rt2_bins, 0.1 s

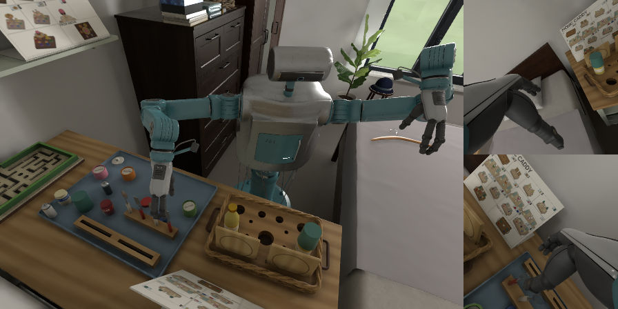R 573 -404 208, 0 0 -100, 100 -10 0, 68, tips 15 5 125, 21 89 125, 4 89 125. L 431 320 393, 0 0 -100, -100 0 0, 96, tips 15 12 123, 21 -106 124, 4 -106 125. Base. Camera 986 -222 778, -75 1 -66, -3 100 4

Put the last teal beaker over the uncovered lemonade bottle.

0 124 109 126 128 128 116 73 128 128 128 128 128 128 128 128 128 128 128 128 128 128 128 0 128 128 128 128 128 128 128 128 128 128 128 128
